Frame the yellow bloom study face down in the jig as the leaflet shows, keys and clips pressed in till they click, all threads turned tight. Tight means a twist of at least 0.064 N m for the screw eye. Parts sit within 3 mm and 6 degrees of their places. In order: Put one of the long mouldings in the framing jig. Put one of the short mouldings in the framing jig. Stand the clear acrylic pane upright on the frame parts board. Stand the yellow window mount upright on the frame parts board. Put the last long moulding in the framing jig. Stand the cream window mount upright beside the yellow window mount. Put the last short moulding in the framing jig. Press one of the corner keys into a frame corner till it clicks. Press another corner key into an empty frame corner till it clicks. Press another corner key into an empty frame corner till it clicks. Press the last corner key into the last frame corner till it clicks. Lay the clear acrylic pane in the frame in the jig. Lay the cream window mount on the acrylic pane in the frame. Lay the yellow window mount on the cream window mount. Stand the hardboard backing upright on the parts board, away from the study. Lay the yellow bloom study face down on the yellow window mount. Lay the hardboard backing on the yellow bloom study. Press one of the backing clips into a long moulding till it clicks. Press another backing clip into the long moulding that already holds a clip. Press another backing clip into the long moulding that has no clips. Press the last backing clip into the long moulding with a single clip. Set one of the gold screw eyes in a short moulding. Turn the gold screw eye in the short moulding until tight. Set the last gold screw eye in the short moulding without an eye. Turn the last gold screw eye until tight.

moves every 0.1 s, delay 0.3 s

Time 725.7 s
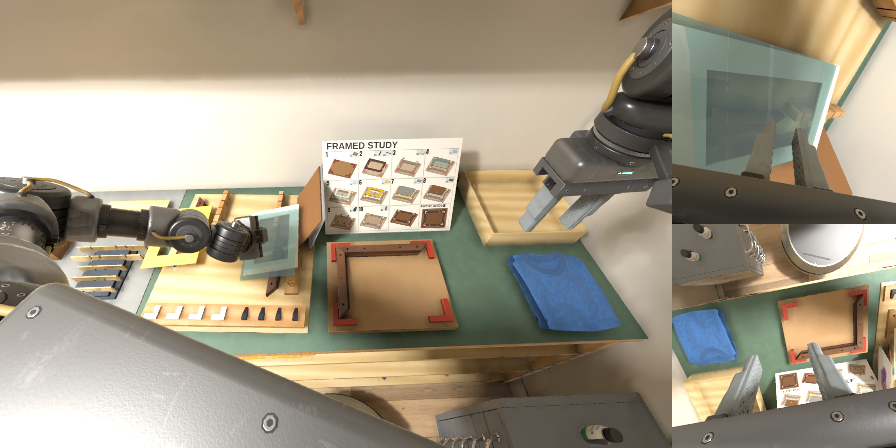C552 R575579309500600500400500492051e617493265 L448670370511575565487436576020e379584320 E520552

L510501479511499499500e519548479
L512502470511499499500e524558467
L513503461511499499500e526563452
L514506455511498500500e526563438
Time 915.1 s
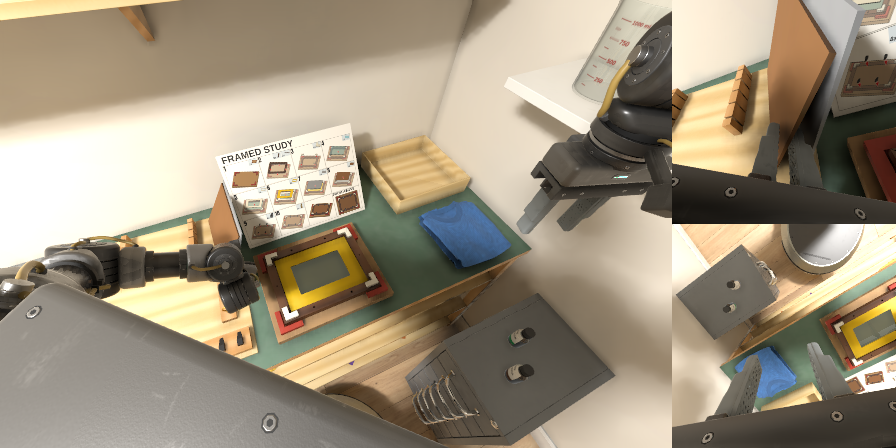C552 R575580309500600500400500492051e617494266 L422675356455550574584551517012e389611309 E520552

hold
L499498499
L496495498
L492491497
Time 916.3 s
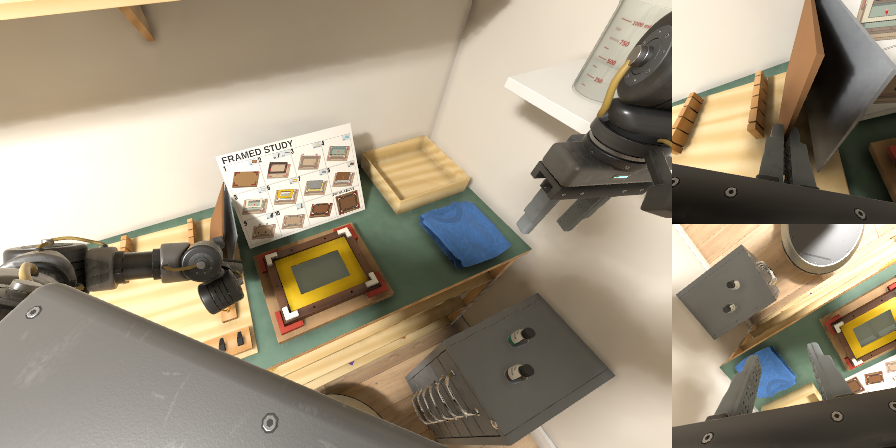C552 R575580309500600500400500492051e617494266 L415667353456550574585551516004e380605304 E520552

hold
hold
L501499500
hold
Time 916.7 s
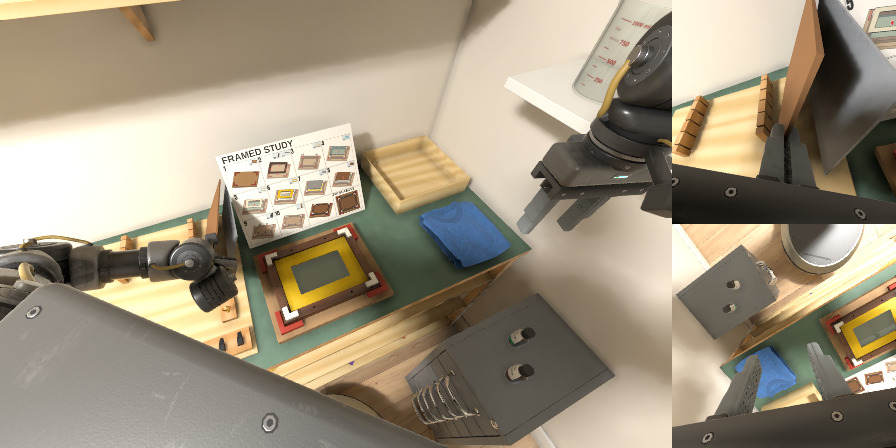C552 R575580309500600500400500492051e617494266 L413664353456550574585551516004e377603303 E520552

hold
hold
L500500500501500500490e501503497
Le502509491
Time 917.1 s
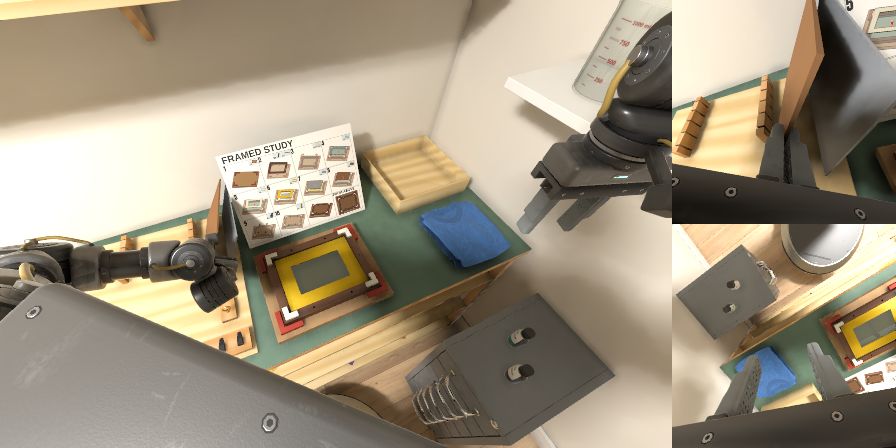C552 R575580309500600500400500492051e617494266 L413664353455550575584551516004e377603303 E520552

Le504514487
Le505516485
Le506516484
Le506517484
L500496500
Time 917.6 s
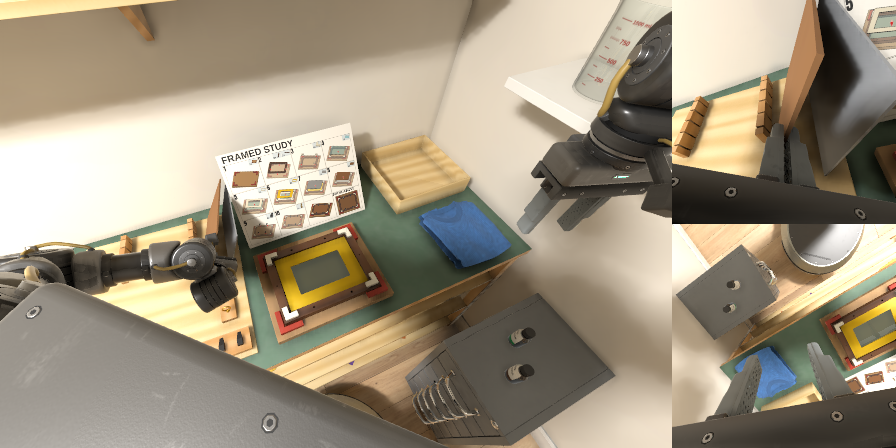C552 R575580309500600500400500492051e617493266 L413664353456550575585551516004e378606300 E520552

L500491500
L496485501499500501500
L489480502498502501500e481479499
L479478504496504503500e473463505
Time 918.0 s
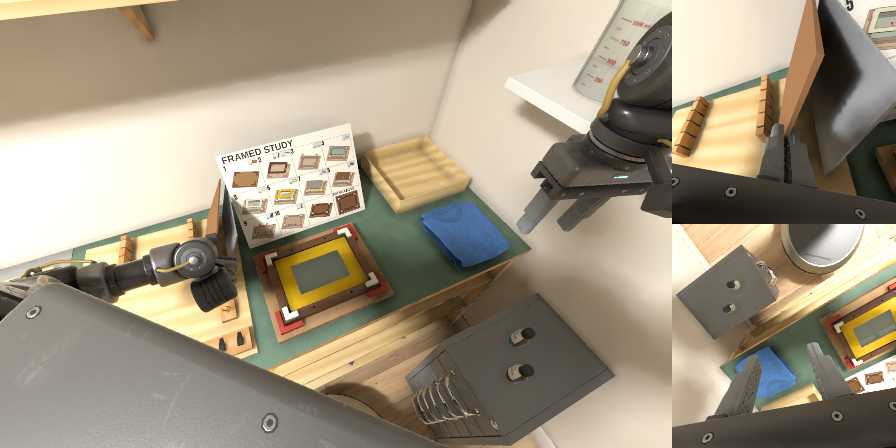C552 R575580309500600500400500492051e617494266 L413664353456550575584551516004e380612295 E520552

L469479505493505504500e469453506
L461480503491505505500
L456480499490504505500
L460483495491502504500
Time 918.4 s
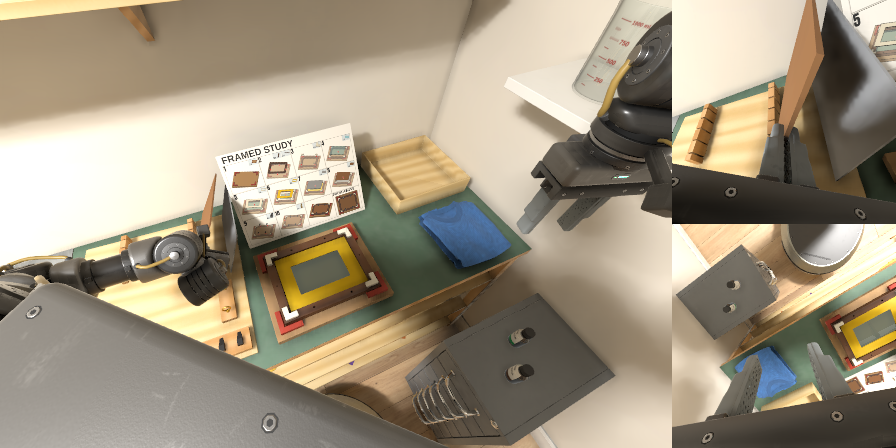C552 R575580310500600500400500492051e617494266 L409657354457551574584553512004e373605295 E520552

L470487494493500503500e480463489
L479491493495499502500e484477482
L484492494496500502500e488493475
L485491495497500502500e492509470
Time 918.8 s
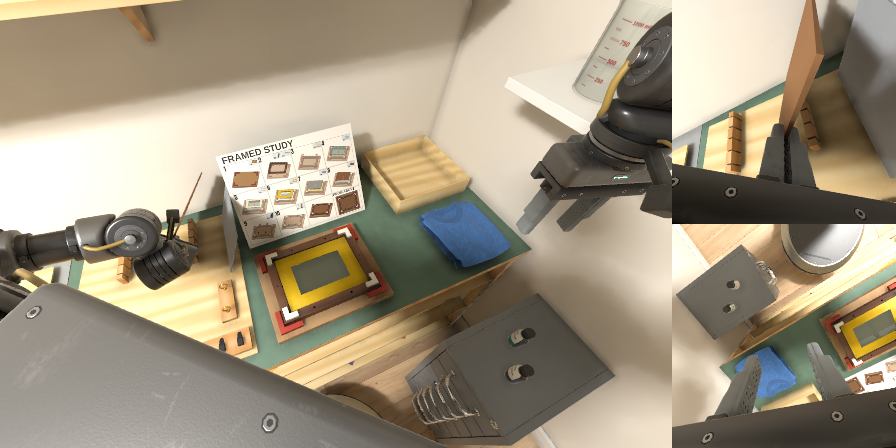C552 R575580309500600500400500492051e617494266 L393649354457559569581559500004e361584295 E520552

L483492494497500502500e499525466
L483491494498499502500e505533469
L487493495498499501500e510535477
L497497498498500500500e504501509
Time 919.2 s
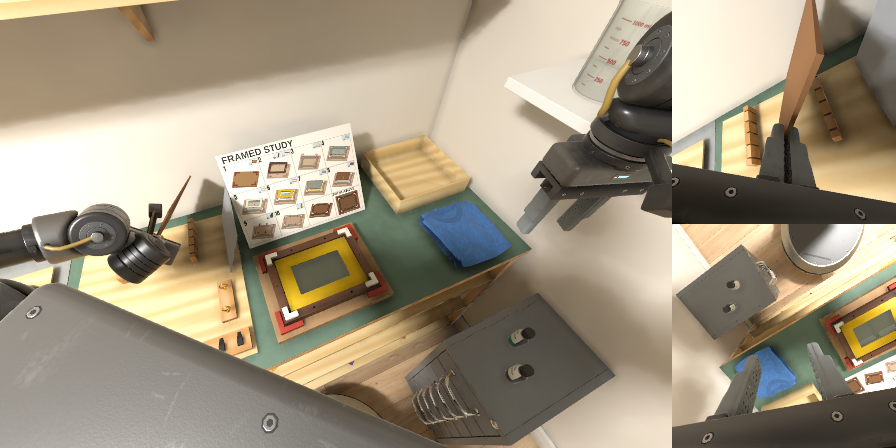C552 R575580309500600500400500492051e617494266 L385646352456563564579561495004e356580286 E520552

L493497496498499501500e495454540
L484493493498497502500e492437541
L482493492497497501500e495450522
L488494492498498500500e496463511
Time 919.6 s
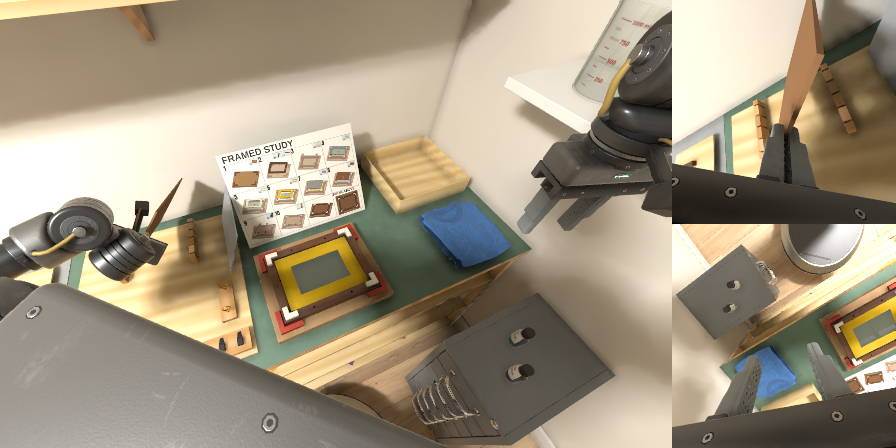C552 R575580310500600500400500492051e617494266 L381644349455565561579561493004e357588279 E520552

L489494493498499501500e498464512
L489494493498499501500e501458515
L490495494498499501500e504455518
L487494489496498500500e512439527
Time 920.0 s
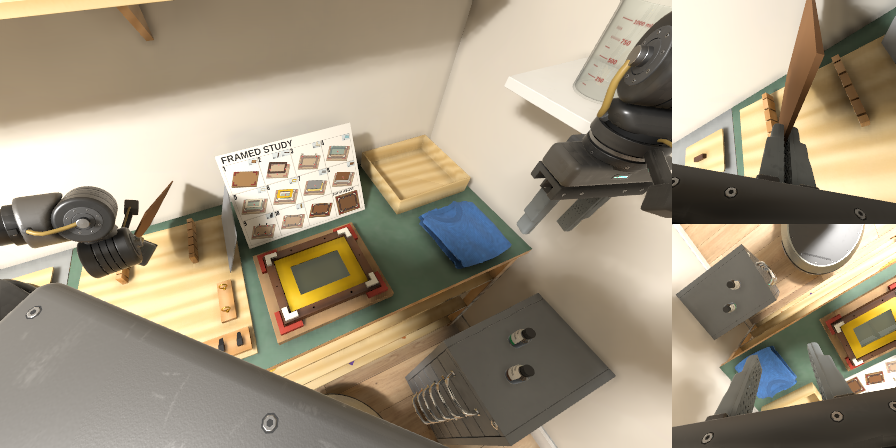C552 R575580309500600500400500492051e617493265 L375642346452567557578562493004e354567290 E520552

L478488480493496500500e520425530
L470484473491494500500e522425521
L465481463490492500500e518434505
L462479453489490499500e515441493
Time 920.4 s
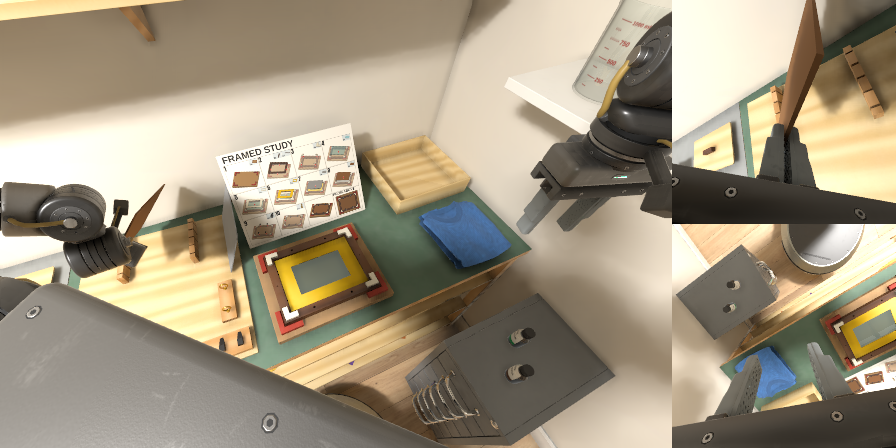C552 R575580309500600500400500492051e617494266 L370640343450568554578563492004e356549298 E520552

L465476453488486497500e517445492
L473474463488482495500e522451498
L487473485489478493500e529459509
L499473507489473492500
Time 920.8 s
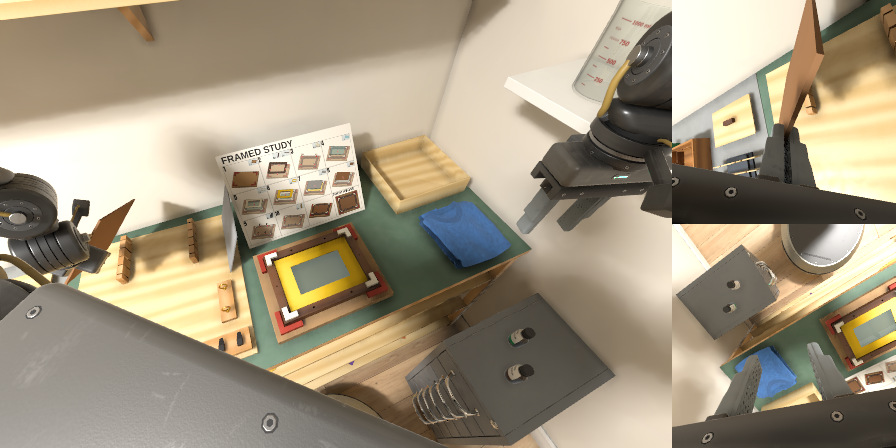C552 R575580309500600500400500492051e617494266 L355632327446577535580560492004e366515301 E520552

L508479521490468490500
L512489525492465488500
L512497524494465487500
L512500524496465486500
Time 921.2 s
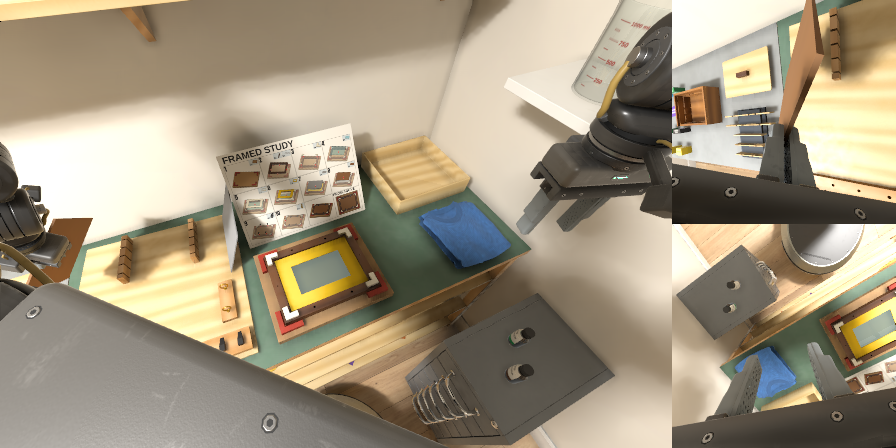C552 R575580310500600500400500492051e617494266 L350623322448585509585552506004e375504305 E520552

L513501524497465485500
L514501525499464484500
L515500527501464484500
L515500528504464485500
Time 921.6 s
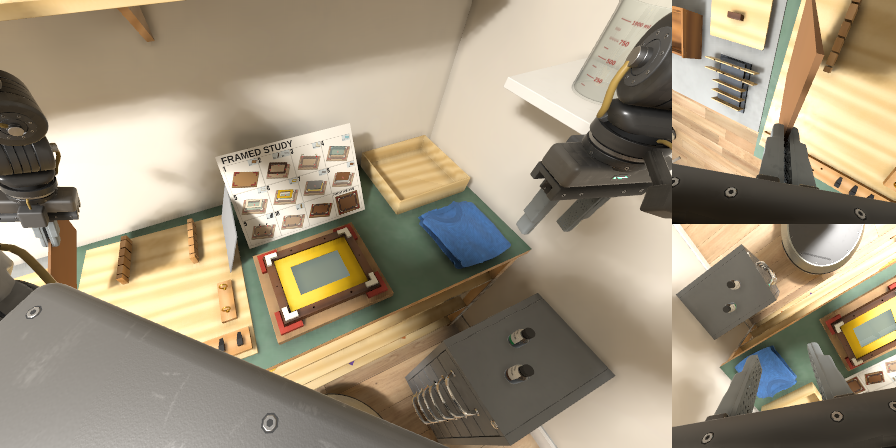C552 R575580309500600500400500492051e617494266 L355620331468592477581539544004e379505311 E520552

L514500528505465486500
L513500529507464486500e480523489
L511500532509464486500
L510501534511465487500
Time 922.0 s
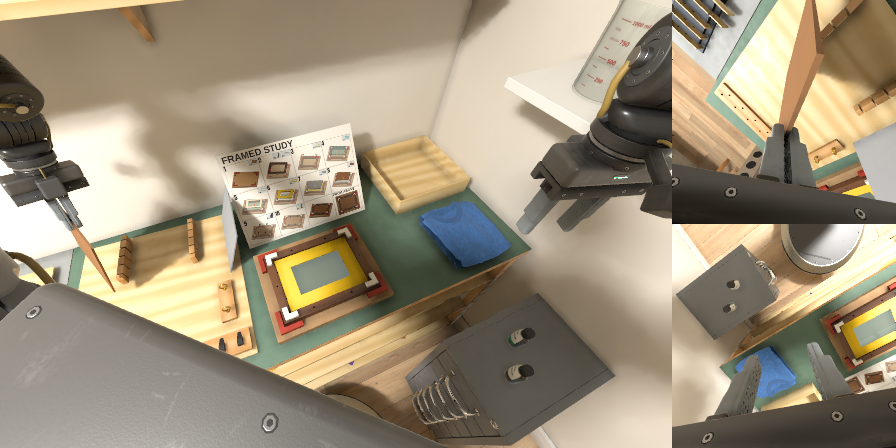C552 R575580309500600500400500492051e617494266 L360621342503596471556522579004e374514312 E520552

L510503536512465489500
L511504540513465491500
L512509538512470493500e481536478
L511516535510476495500e490532489
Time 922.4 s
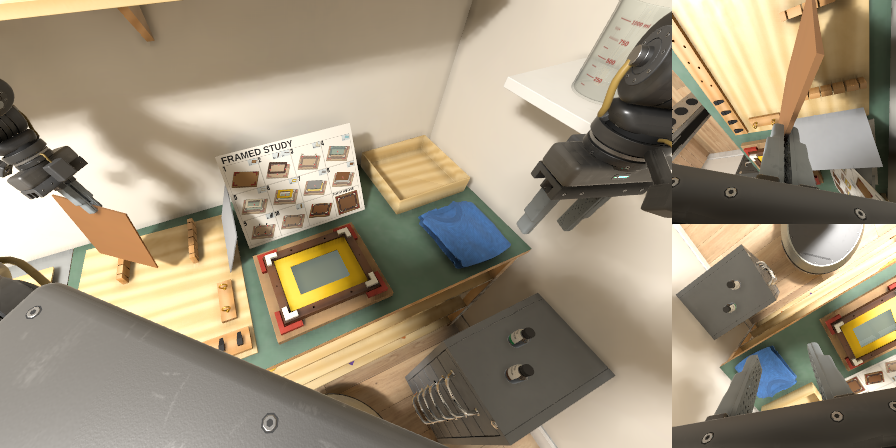C552 R575580309500600500400500492051e617494266 L366621354533594491513505599004e364524305 E520552

L507516524506485497500
L503510512503493499500
hold
hold
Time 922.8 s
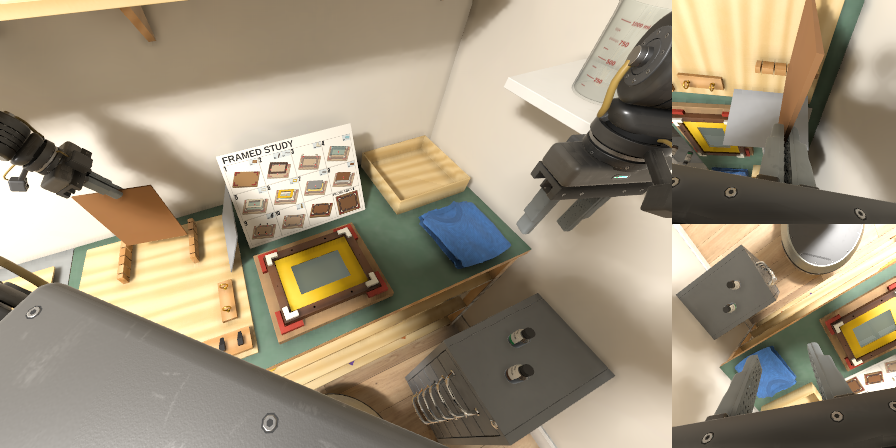C552 R575580310500600500400500492051e617494266 L370624370540589522471490595004e356539296 E520552

hold
hold
hold
L499501501
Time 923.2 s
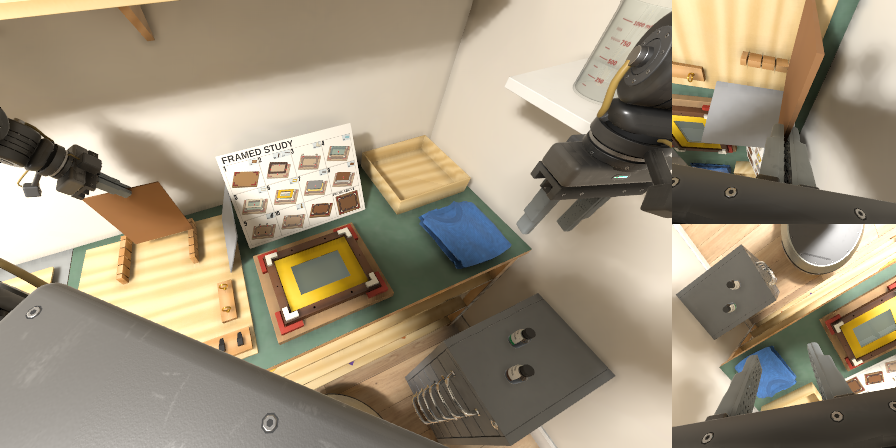C552 R575580309500600500400500492051e617494266 L371627373539588526464488593004e355542295 E520552

hold
hold
hold
L500500500
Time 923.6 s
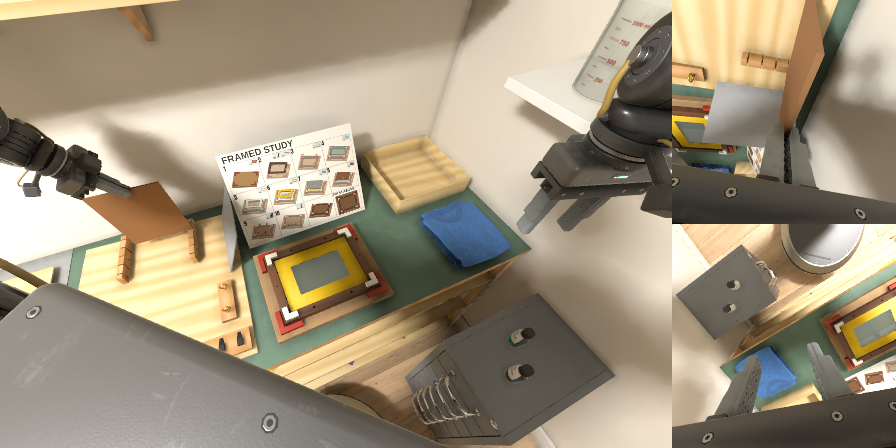C552 R575580309500600500400500492051e617494266 L370627373539588526465488593004e355542295 E520552

L498501500
L498502499
L500502499
L501501498
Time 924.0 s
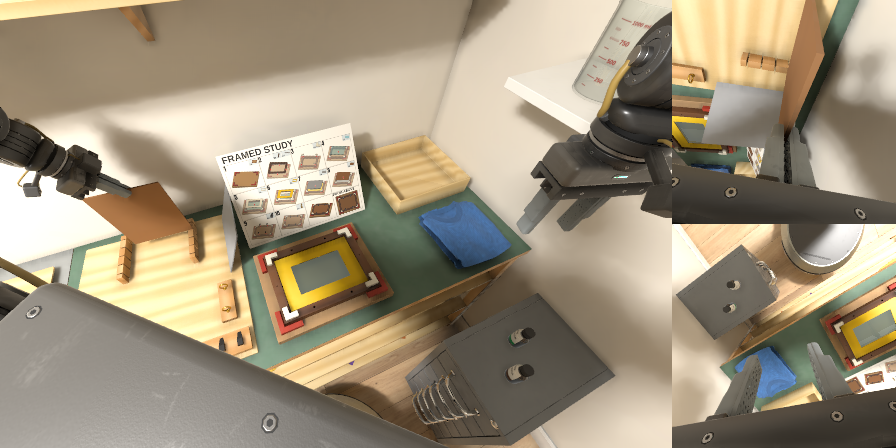C552 R575580309500600500400500492051e617494266 L370627373539588526465488593004e355542295 E520552

L502500497
L501499497499500499500
L500499499498500499500
L497499502497501499500e503502509
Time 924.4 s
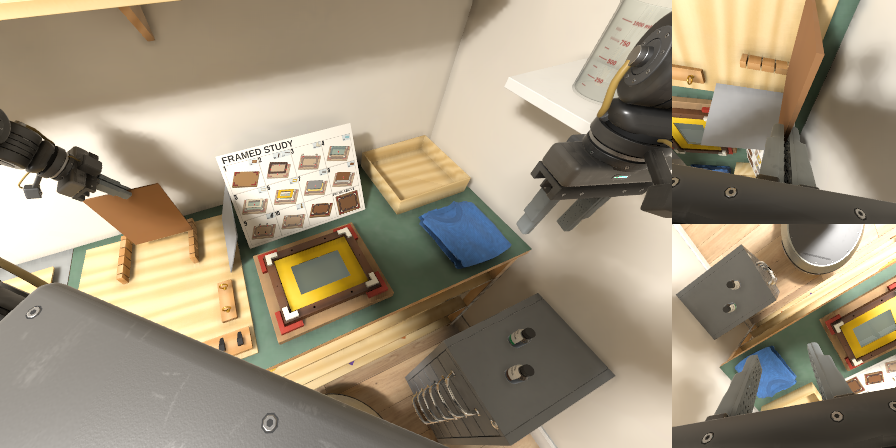C552 R575580309500600500400500492051e617494266 L370628373539588527465488593004e355543295 E520552

L497499504496501499500
L497500505496500498500
L498500506496499498500
L498499506496500499500
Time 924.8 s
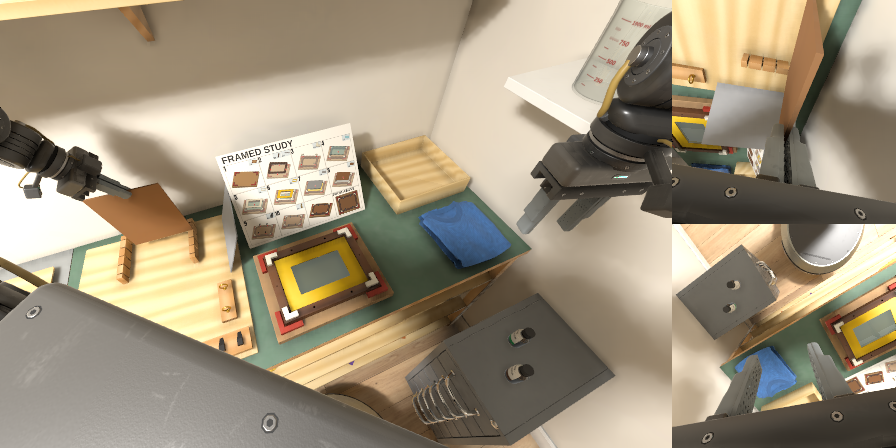C552 R575580310500600500400500492051e617494266 L370628373540588525465489593004e356543296 E520552

L498499508495501499500
L497500510495500499500
L498501508496500499500
L499500504
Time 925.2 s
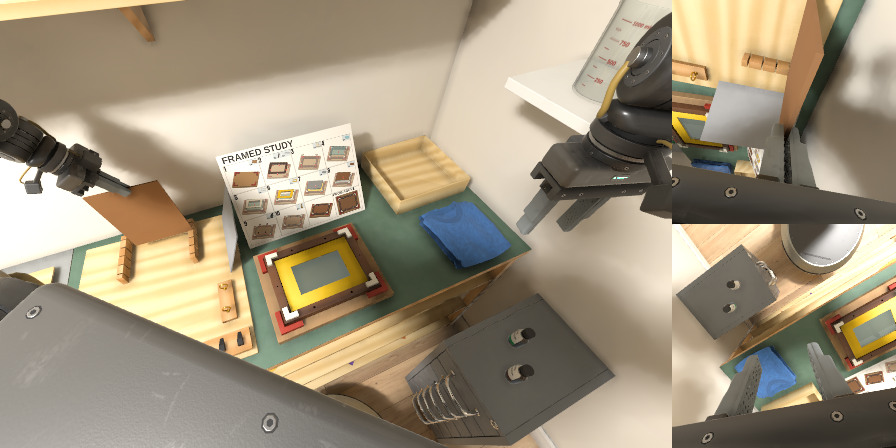C552 R575580309500600500400500492051e617494266 L368629375542588521464495593004e360540303 E520552

hold
L500499499500500500500
L500499499
hold
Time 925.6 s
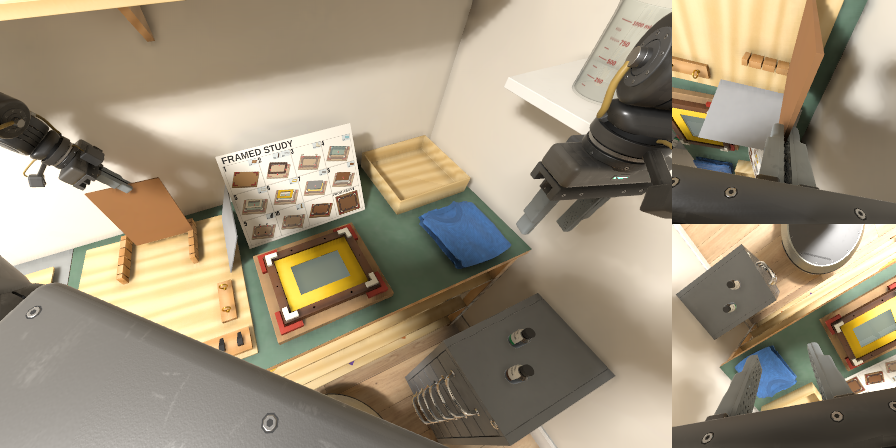C552 R575580309500600500400500492051e617494265 L367629378543589516465500594004e364539310 E520552

hold
hold
L500507499
L500513499
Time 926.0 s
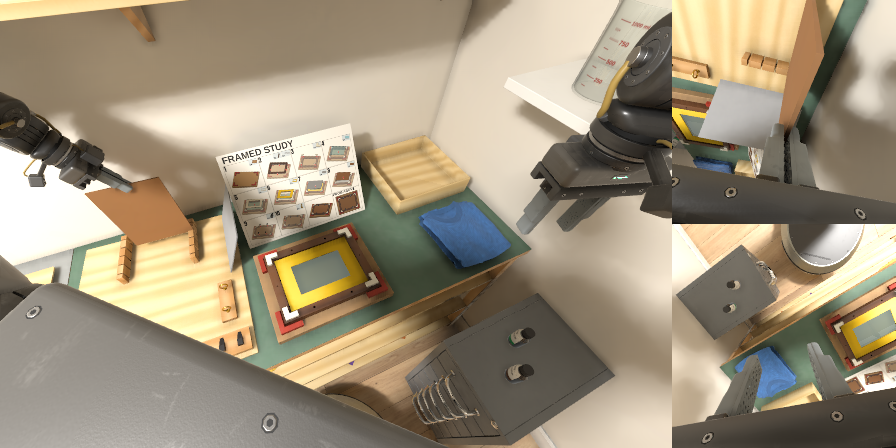C552 R575580310500600500400500492051e617494266 L368629379543589516465500594004e364539311 E520552

L500518499
L500517500500500500511
L500511500
hold
